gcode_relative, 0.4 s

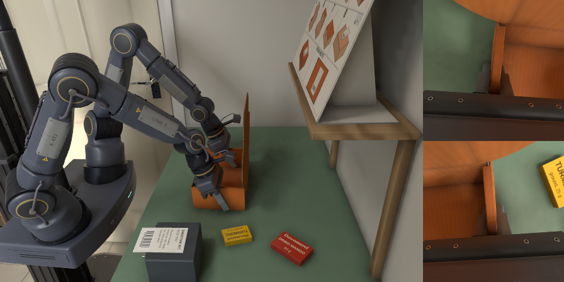R 533 -52 18, 39 0 -92, 0 -100 0, 9. L 535 173 21, 42 0 -91, 1 -100 0, 10. Base. Camera 647 -763 603, -17 87 -46, 99 16 -7

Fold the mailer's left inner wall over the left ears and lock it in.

T1 G91 G1 X-0.4 Y-0.1 Z0.3 A0.0 B0.0 C0.0 S0.0
T2 G91 G1 X-0.5 Y-0.6 Z-7.2 A0.1 B-0.1 C0.1 S7.9
